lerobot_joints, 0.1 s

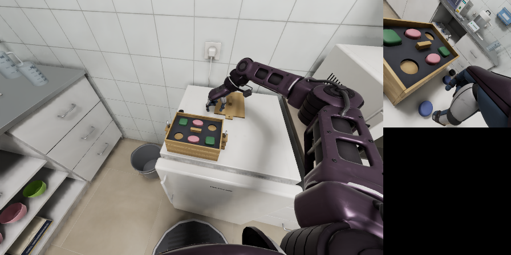R joints 89 45 -97 67 126 -67 -69, 563 -193 89, -1 0 -100, 15 99 -1, 28, tips 12 11 105, 13 68 106, 5 36 62, -8 34 55, -18 33 50. Torso joints 644. Base. Camera 128 -16 511, 63 -11 -77, -17 -99 0
{"j1.pos": 89.2, "j2.pos": 44.6, "j3.pos": -96.6, "j4.pos": 66.6, "j5.pos": 126.5, "j6.pos": -67.1, "j7.pos": -68.8, "grip.pos": 35, "thumb_x.pos": 12.4, "thumb_y.pos": 11.4, "thumb_z.pos": 104.7, "index_x.pos": 12.5, "index_y.pos": 67.5, "index_z.pos": 105.6, "middle_x.pos": 5.1, "middle_y.pos": 36.1, "middle_z.pos": 62.0, "ring_x.pos": -8.0, "ring_y.pos": 34.1, "ring_z.pos": 55.3, "little_x.pos": -18.2, "little_y.pos": 32.7, "little_z.pos": 50.2, "t1.pos": 643.8, "forward.pos": 0.0, "left.pos": 0.0, "turn_left.pos": 0.0}

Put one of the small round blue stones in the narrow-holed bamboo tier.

{"j1.pos": 85.9, "j2.pos": 43.9, "j3.pos": -95.9, "j4.pos": 65.0, "j5.pos": 125.9, "j6.pos": -65.3, "j7.pos": -71.3, "grip.pos": 34, "thumb_x.pos": 12.4, "thumb_y.pos": 10.8, "thumb_z.pos": 104.6, "index_x.pos": 12.5, "index_y.pos": 67.3, "index_z.pos": 105.6, "middle_x.pos": 5.1, "middle_y.pos": 36.2, "middle_z.pos": 61.9, "ring_x.pos": -8.0, "ring_y.pos": 34.1, "ring_z.pos": 54.9, "little_x.pos": -17.6, "little_y.pos": 32.5, "little_z.pos": 49.6, "t1.pos": 643.9, "forward.pos": 0.2, "left.pos": 0.0, "turn_left.pos": 0.0}
